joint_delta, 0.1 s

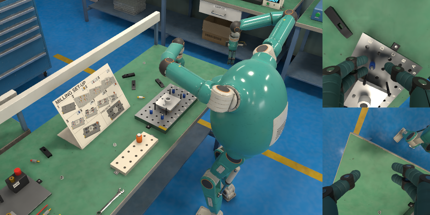R joints 75 112 -75 131 100 -73 -87, 286 -395 161, 1 0 -100, -54 84 -1, 56, tips 0 -37 145, 12 35 147, -12 35 146. L joints 99 19 -82 69 -85 83 -80, 475 -64 124, 1 0 -100, -86 -51 -1, 29, tips 0 23 145, 12 -23 146, -12 -22 147. Torso joints 487. Base. Camera -461 1288 1311, 46 -59 -66, -78 -62 1

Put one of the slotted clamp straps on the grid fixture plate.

R500502500501501501499500t500500500i500500500m500501500 L501500500502500501502501t500501500i500500500 B529475449
